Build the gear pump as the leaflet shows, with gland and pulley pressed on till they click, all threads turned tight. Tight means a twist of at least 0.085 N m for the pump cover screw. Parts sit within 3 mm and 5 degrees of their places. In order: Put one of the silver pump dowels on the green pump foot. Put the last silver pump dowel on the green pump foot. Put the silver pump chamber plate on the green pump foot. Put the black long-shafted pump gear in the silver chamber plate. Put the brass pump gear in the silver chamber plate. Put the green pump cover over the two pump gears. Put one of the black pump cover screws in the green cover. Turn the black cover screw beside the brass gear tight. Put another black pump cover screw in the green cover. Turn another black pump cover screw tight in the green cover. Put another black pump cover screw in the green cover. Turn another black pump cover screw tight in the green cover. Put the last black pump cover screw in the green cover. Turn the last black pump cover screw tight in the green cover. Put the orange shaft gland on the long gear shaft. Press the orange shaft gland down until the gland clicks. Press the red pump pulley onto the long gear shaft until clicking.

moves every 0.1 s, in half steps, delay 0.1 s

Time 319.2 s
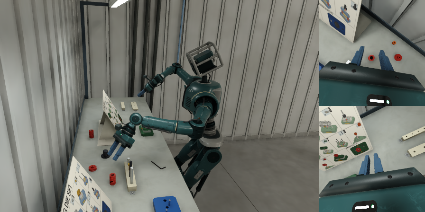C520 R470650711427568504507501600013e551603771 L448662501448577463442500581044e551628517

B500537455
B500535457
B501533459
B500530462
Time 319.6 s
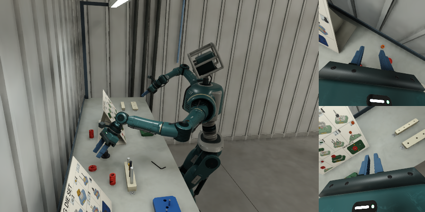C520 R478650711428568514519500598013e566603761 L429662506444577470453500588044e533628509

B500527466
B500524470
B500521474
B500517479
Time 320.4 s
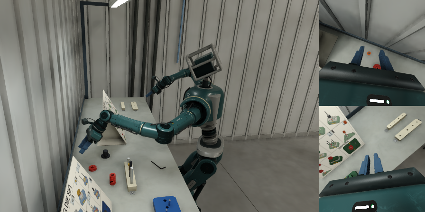C520 R485650711431568523532500595013e579603749 L411662514441577477464500593044e515628503

hold
L501510501
L501522501
L503544503
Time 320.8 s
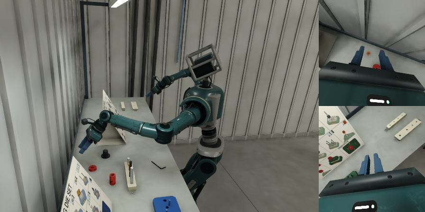C520 R486650711431568523532500595013e579603749 L411664514441577477464500593044e515628503

L504562504
L506580505
L505590507
L502586507500502500500
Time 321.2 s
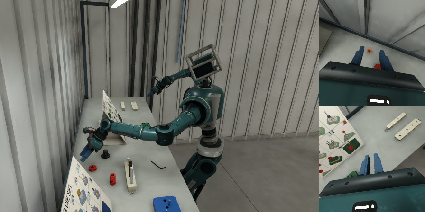C520 R486650711431568523532500595013e579603749 L412679515441577477464500593044e516631503

L499572504
L496552502
L494532497
L496512499
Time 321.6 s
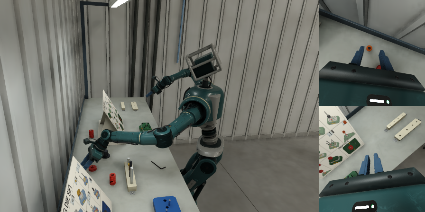C520 R485650711431568523532500595013e579603749 L412691516441577478465500594044e514634504

L499502499
hold
hold
L497510495
L492524488
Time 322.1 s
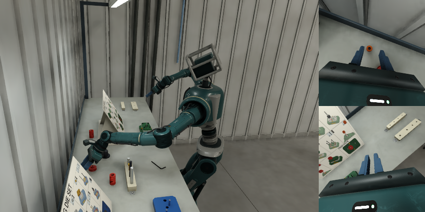C520 R486650711431568523532501595013e579603749 L411692515441577478465500594044e514635505

L485538487
L479542487
L481534491
L487522494
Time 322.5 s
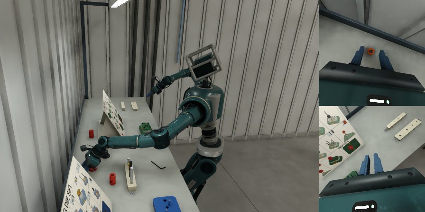C520 R485650711431568523532500595013e579603749 L407700513441577478465500594044e511638508

L494510497
hold
hold
L500500500500500500460
L500500500500500500460
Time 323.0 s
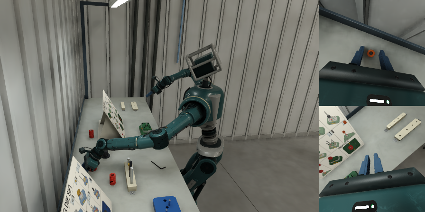C520 R486650711431568523532500595013e579603749 L407701512441577478465500594044e510639508

L500500500500500500460
hold
hold
hold
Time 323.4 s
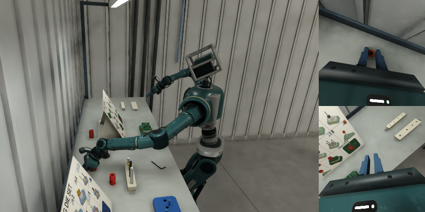C520 R485650711431568523532500595013e579603749 L407701512441577478465500594021e510639508

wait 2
L500490500
L503478503
L512462522500504500500
L525452547500508500500
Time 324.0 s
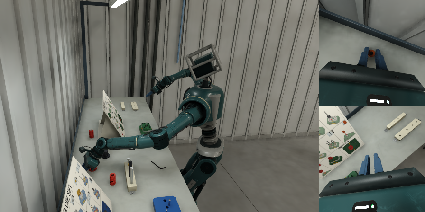C520 R485650711431568523532500595013e579603749 L407698513441577478465500594021e511637507

L538452572500512500500
L550460588500512500500
L555468595500512500500
L556472599500514500500e507484493
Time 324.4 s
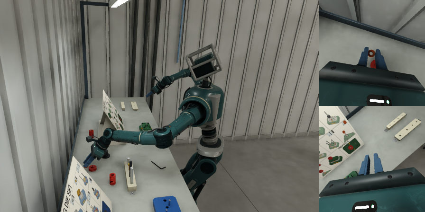C520 R485650711431568523532500595013e579603749 L416689528439577482473500596021e516634503

L555474600501514499500
L556476602501514499500
L558478600501514499500
L558478600500514500500
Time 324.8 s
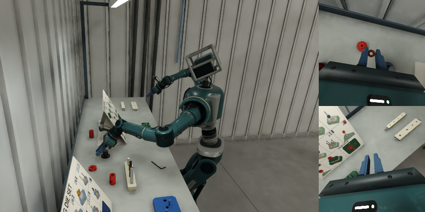C520 R486650711431568523532500595013e579603749 L428683549437577489483500598021e516632503

L556480602500514500500
L556482602500514500500
L558482600501514499500
L558482600501514499500
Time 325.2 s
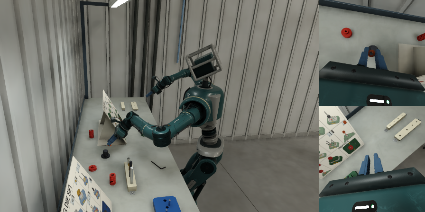C520 R485650711431568523532500595013e579603749 L440679570436577495493500600021e510635507

L559482602500514500500e457508539
L559484602500516500500
L559486602500516500500
L561488600501514499500
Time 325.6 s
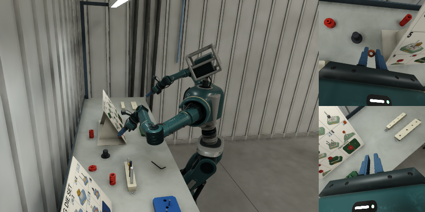C520 R485650711431568523532500595013e579603749 L453675591436577502504500600021e501637518

L561488600500514500500
L562488602500516500500e449512586
L563490600500516500500e454508593
L565490599501514499500e459504600
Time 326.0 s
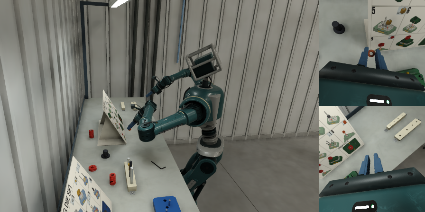C520 R486650711431568523532500595013e579603749 L464673609437577508513500599021e493640530

L565490599501514499500e462484605
L563490600500516500500e463454604
L565492599500516500500e472440609
L566496597500516500500e483446611
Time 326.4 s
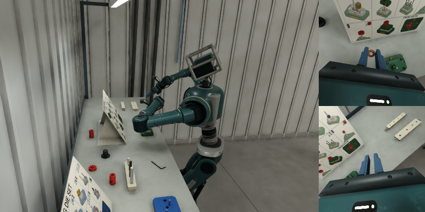C520 R485650711431568523532500595013e579603749 L479671632438577516525500597021e483633558

L564504590501516499500e496458606
L557510578501514499500
L538518553501510499500
L520520529500506500500
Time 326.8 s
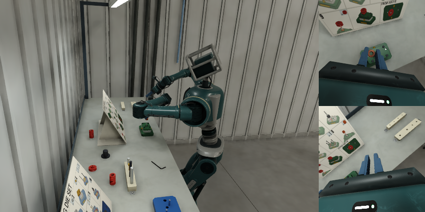C520 R486650711431568523532500595013e579603749 L492672650440577522535500594021e482629577

L508514510
hold
hold
L500500500
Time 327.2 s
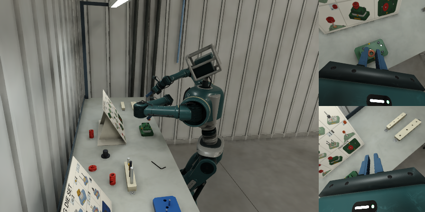C520 R485650711431568523532500595013e579603749 L493674652441577523536500593021e483630578

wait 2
L493504502
L485510502
L480518504
L483524504
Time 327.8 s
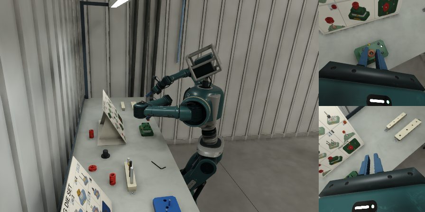C520 R486650711431568523532500595013e579603749 L491676653441577523536500593021e483630577

L489524503
L496520502
L500524500
L501528499
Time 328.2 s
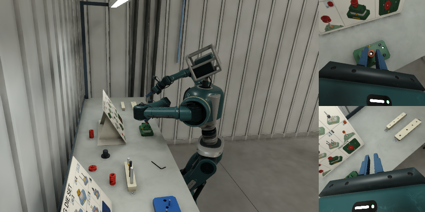C520 R486650711431568523532500595013e579603749 L489681653441577523536500593021e483633577

L500532500
L500532500
L500526500
L500518500
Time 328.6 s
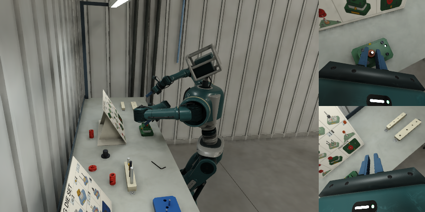C520 R486650711431568523532501595013e579603749 L489687653441577523536500593021e483636577

hold
L501508499
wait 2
L501508499499502499510
L501508499499502499506
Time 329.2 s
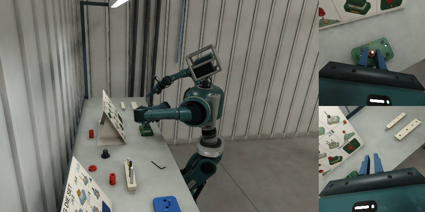C520 R486650711431568523532500595013e579603749 L489688653440577523536500593021e483637577

hold
hold
L500502500
L500498500
L500490500
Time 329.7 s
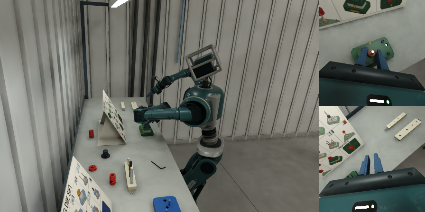C520 R486650711431568523532500595013e579603749 L489688653441577523537500593027e483637576

L500484500
L500484500
hold
hold
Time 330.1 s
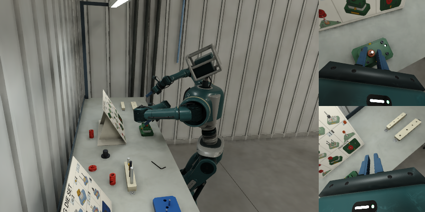C520 R486650711431568523532500595013e579603749 L490686653441577523537500593027e483636576

hold
L500498500500500500487
hold
L500500500
hold
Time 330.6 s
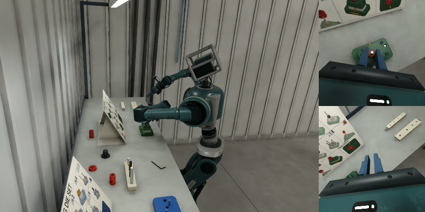C520 R485650711431568523532500595013e579603749 L490686653441577523537500593014e483636576

L500504500
L500510500
L500514500
L500518500e500502500
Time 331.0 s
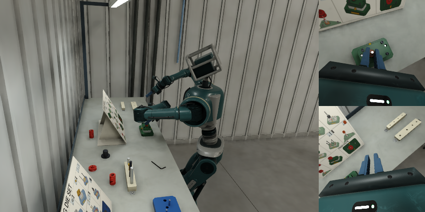C520 R486650711431568523532500595013e579603749 L489686653441577523537500593014e483636576

L500524500
L500530500
L500532500
L500532500497500495500
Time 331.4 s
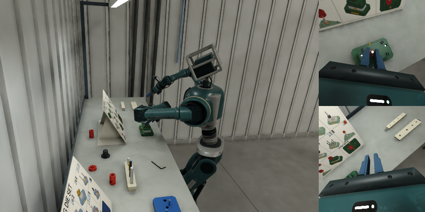C520 R486650711431568523532500595013e579603749 L489687653439575524537500593014e483636577

L500526500
L500518500
L500508500
L500500500
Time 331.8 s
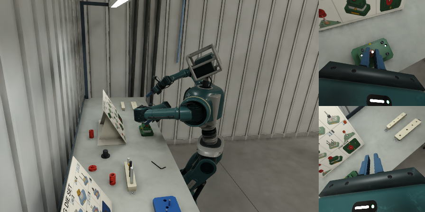C520 R486650711431568523532500595013e579603749 L489687653440576524536500593014e483636577

L500494500500500497514
hold
hold
hold
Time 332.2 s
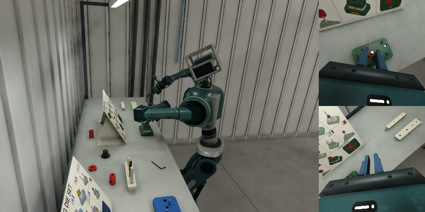C520 R486650711431568523532500595013e579603749 L489686653441577523536500593028e483636576

L500502500
L500506500
L500510500
L500510500
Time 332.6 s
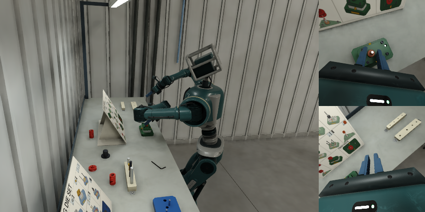C520 R485650711431568523532500595013e579603749 L489686653441577523536500593028e483636576

L500508500
hold
hold
L500500500500500500472
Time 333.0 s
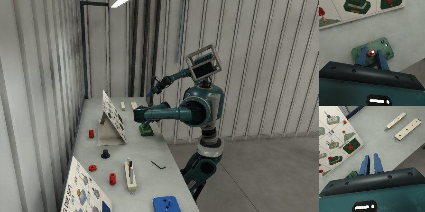C520 R485650711431568523532500595013e579603749 L489688653441577523536500593028e483637576

hold
hold
hold
hold
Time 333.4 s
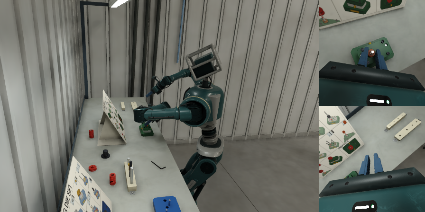C520 R485650711431568523532501595013e579603749 L489688653441577523537500593021e483637576

L499498499
L499496499
L500494500
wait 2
L499498499
L499500499500500500510
L499500499499500501507
hold
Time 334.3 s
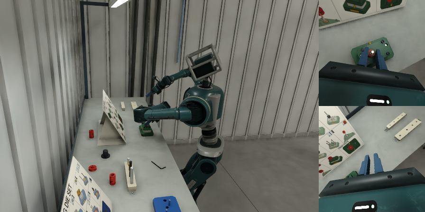C520 R486650711431568523532500595013e579603749 L489688653441577523537500593026e483637576

hold
L503500500
L507494498
L511486497
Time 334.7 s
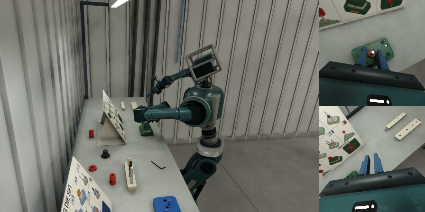C520 R485650711431568523532500595013e579603749 L489688653441577523537500593028e483636577

L517472493
L519462488500498500500
L503454467500494497500
L476452443500490497500e493470445
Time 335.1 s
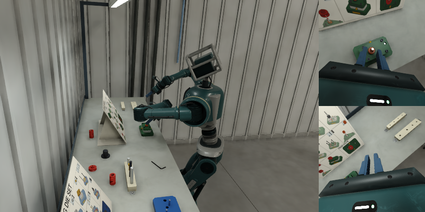C520 R486650711431568523532501595013e579603749 L493681651441577523536500593028e483633575

L452464422500488497500e494466414
L440480414498488496500e500478395
L434492409498486496500e510490388
L436496407499486499514e518494390
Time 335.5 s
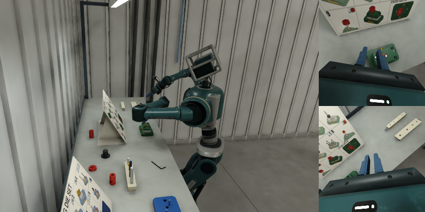C520 R485650711431568523532501595013e579603749 L483675635441579517528500596028e483628555

L437502406499488499500e527494390
L438504404499488499500e535496392
L440506403499488499500e541492400
L442506402499488499500
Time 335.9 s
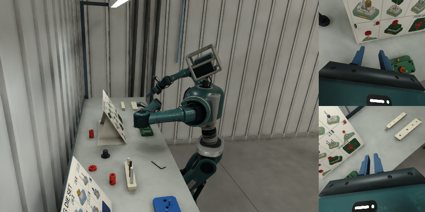C520 R485650711431568523532501595013e579603749 L470675615441580512519500598042e490627532

L444508404499490499500
L442506402500490500500
L445512400500490500500
L448512399500490500500
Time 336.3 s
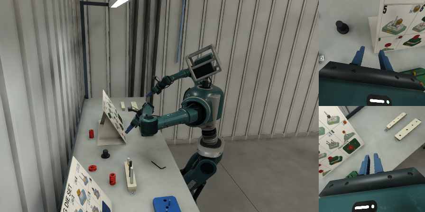C520 R486650711431568523532501595013e579604749 L458677595441580507512500599042e502627515

L449512401500490500500e559492440
L451512399500492500500
L451512399500492500500
L452514401499492501500
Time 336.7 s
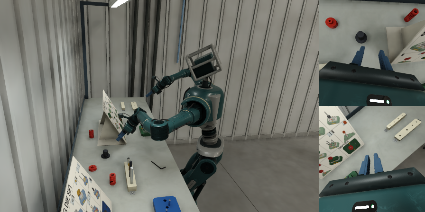C520 R485650711431568523532501595013e579603749 L448679576440580504506500600042e511626506

L451514402499492501500
L451514402499492501500
L449516401499494501500
L450520404500494503500
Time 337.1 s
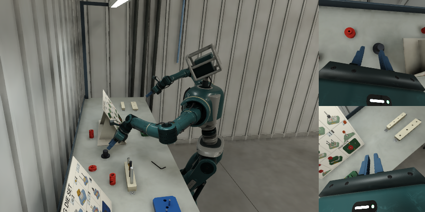C520 R486650711431568523532501595013e579603749 L437682553440580500500500600042e521627499

L452524413500494503500
L454526429
L464524454499496501500
L478520477
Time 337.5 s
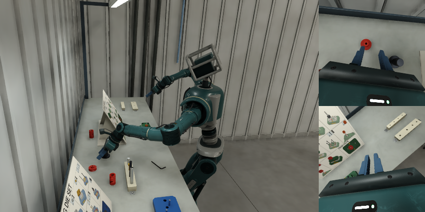C520 R486650711431568523532501595013e579603749 L426687536439579498496500600042e522628499

L490512493
hold
hold
hold
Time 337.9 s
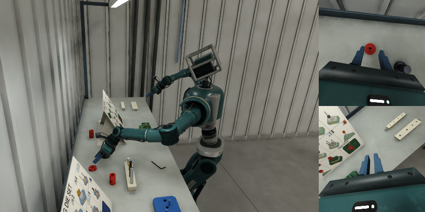C520 R486650711431568523532500595013e579603749 L424690535438579497495500600042e521628499

L494510500
L489522498
L481536497
L477542496e475506515
L480534498e479504514
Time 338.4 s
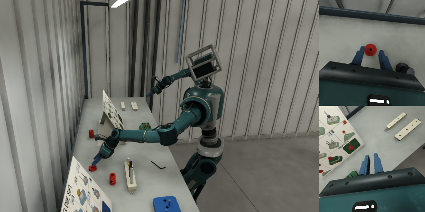C520 R486650711431568523532500595013e579603749 L421695534438579497495500600042e517629502

L484520499e485504511
Le493502505
hold
hold
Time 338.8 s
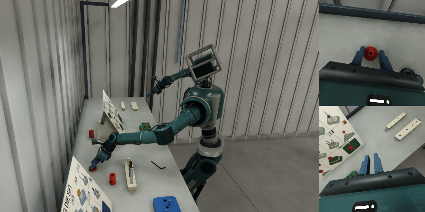C520 R485650711431568523532500595013e579603749 L419699534438579497495500600042e515630503

L500500500500500500460
L500500500500500500460
L500500500500500500464
hold
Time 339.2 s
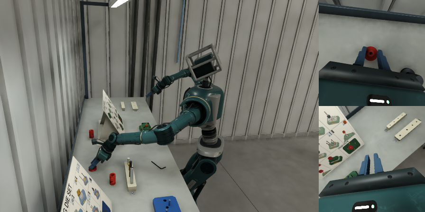C520 R485650711431568523532500595013e579603749 L419699534438579497495500600023e515630503

hold
hold
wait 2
L500490500
L503478503500502500500
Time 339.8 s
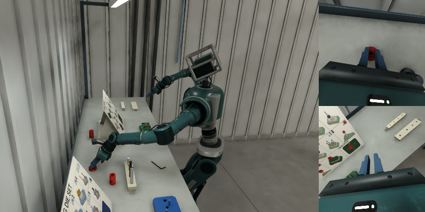C520 R485650711431568523532500595013e579603749 L419698534438579497495500600019e516630503

L511460521500512500500
L523450543500524500500
L537446566500534500500
L547454580501538499500
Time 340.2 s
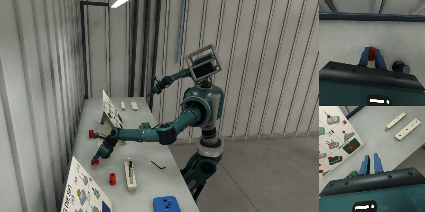C520 R485650711431568523532500595013e579603749 L424689542438579506510501599019e520627500

L553462588501538499500
L554466592500538500500
L556470593500538500500
L556470593501540499500
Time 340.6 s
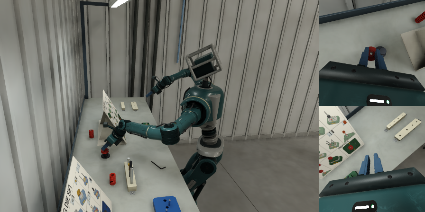C520 R485650711431568523532500595013e579603749 L435681560442579522537501593019e522626499

L556474593501540499500
L557476595500538500500
L559478596500538500500e481494510
L557478595501540499500e474492514
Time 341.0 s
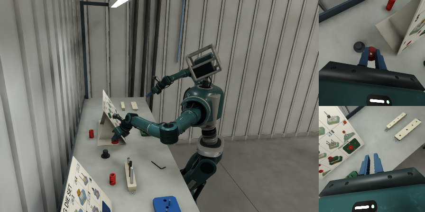C520 R485650711431568523532500595013e579603749 L447676580451579537561501579019e520626500

L559480593501540499500e468492517
L559484593501538499500
L560484595500538500500
L560486595500538500500
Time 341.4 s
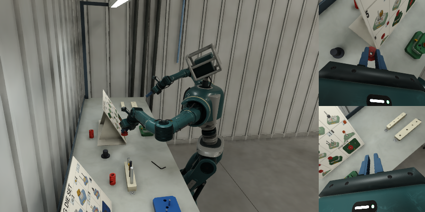C520 R486650711431568523532500595013e579603749 L460672600464579550581500559019e513625505

L562488593500538500500
L562490593501538499500
L562490593501540499500e448494552
L560492592500540500500e446494557
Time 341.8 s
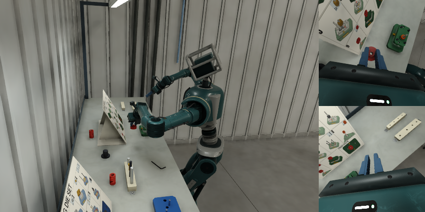C520 R485650711431568523532500595013e579603749 L473670619479579558594500534019e502625514

L560494592500538500500e447496565
L561498590501538499500e448500569
L558504585501536499500e454502569
L552512574501532501500e464506567
